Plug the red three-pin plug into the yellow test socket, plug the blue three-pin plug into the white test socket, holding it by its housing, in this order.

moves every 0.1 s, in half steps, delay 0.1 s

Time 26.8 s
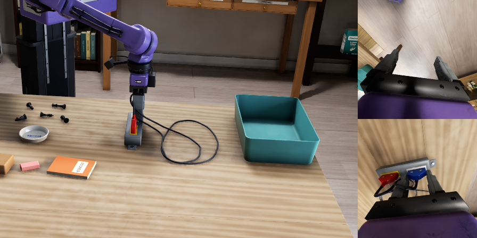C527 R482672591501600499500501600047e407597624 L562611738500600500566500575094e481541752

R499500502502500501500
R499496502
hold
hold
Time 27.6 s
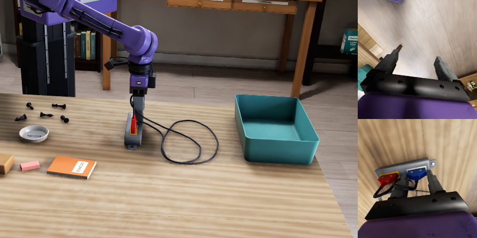C527 R482672591501600500500500600059e407596623 L562611737500600500566500575094e481541752

R500498500
R498478499
R498452499
R498424499
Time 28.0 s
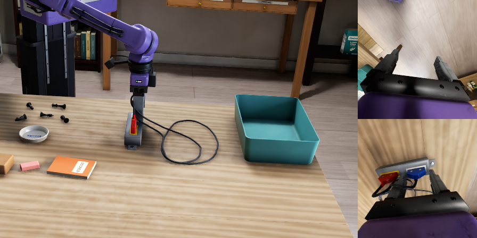C527 R482671591501600500501500600060e407596624 L562612737500600500566500575094e481541752

R499404502
R500388500
R498378499
R498372499
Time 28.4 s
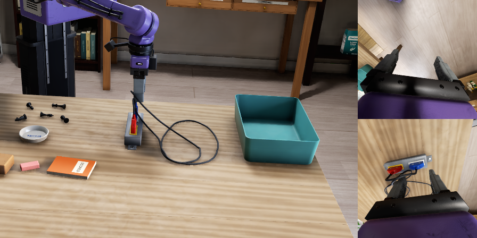C527 R482656591501600500500500600060e405589624 L562611737500600500566500575094e481541752

R499378502
R499410502
R500448503
R500480500
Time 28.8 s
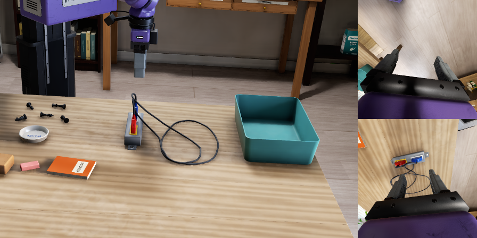C527 R482639591501600500500500600060e405581626 L562611738500600500566500575094e481541752

hold
hold
hold
hold
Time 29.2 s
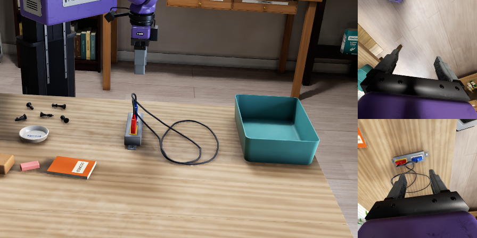C527 R482637591501600500500500600060e405580626 L562612737500600500566500575094e481541752

hold
hold
hold
hold
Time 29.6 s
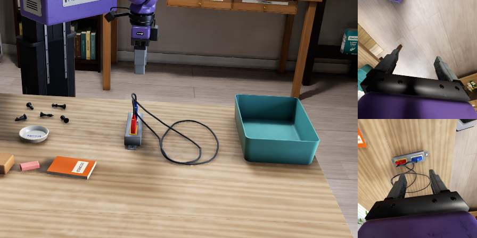C527 R482637591501600500500500600060e405580626 L562612737500600500566500575094e481541752

hold
hold
hold
hold
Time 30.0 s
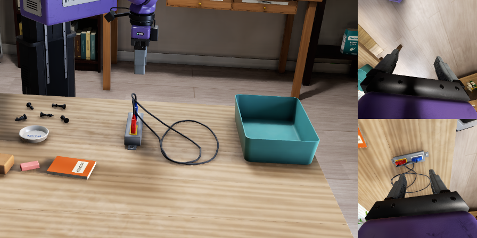C527 R482637591501600500500500600060e405580626 L562612737500600500566500575094e481541752

done
